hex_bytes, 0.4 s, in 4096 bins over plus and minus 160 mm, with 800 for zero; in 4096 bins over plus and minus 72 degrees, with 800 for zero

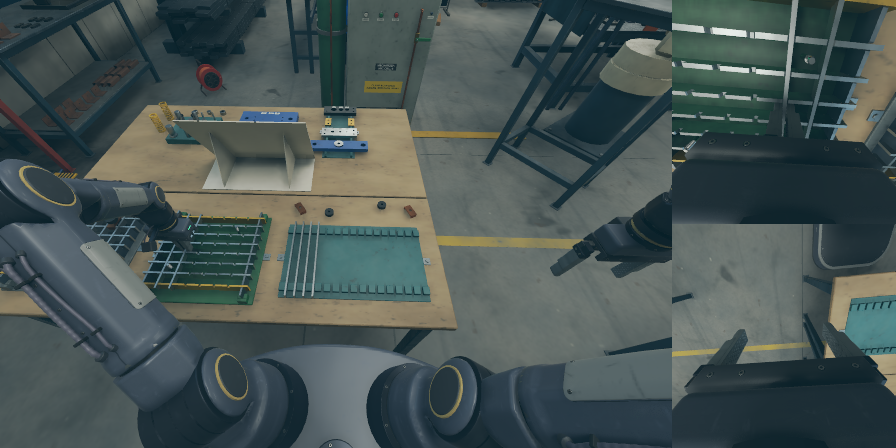R 497 464 234, 0 100 0, -100 0 3, 110. L -455 679 418, 0 100 0, -100 0 3, 5. Base. Camera 723, 0 80 60, 100 0 0

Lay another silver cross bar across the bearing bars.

7FC801801800800800000800800800800800800D90800800800
